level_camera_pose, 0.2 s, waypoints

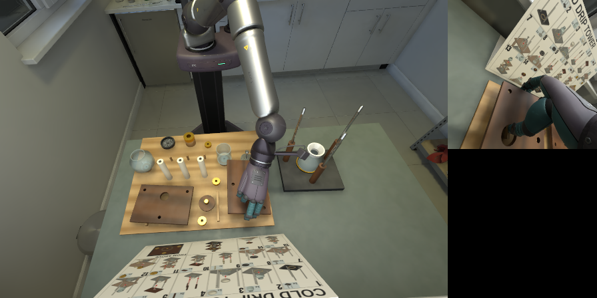R 53 592 223, -18 98 -1, -20 -5 -98, 74, tips 16 3 125, 24 90 125, 6 93 125, -9 40 58, -21 40 53. Base. Camera 662, -4 82 58, 100 5 0
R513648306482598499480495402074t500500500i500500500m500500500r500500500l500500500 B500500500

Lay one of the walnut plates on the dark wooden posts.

R513645306482598499480495402059t501537495i499482499m500482498r500501498l500501499
